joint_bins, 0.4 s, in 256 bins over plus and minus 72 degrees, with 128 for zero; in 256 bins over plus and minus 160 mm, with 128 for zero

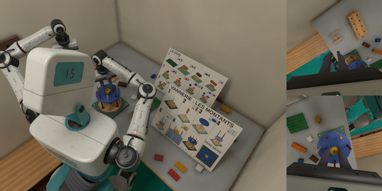R joints 100 -8 -78 73 97 -103 -145, 402 110 932, -1 0 -100, -74 67 1, 32. L joints 144 58 -120 95 -62 106 -97, 411 352 1032, 0 0 -100, 77 -64 0, 24. Torso joints 238. Base. Camera -184 -427 1812, 57 28 -77, 45 -89 0

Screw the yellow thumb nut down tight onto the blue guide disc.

130 129 125 128 131 130 182 52 128 128 128 128 128 128 128 49 127 128 128 128
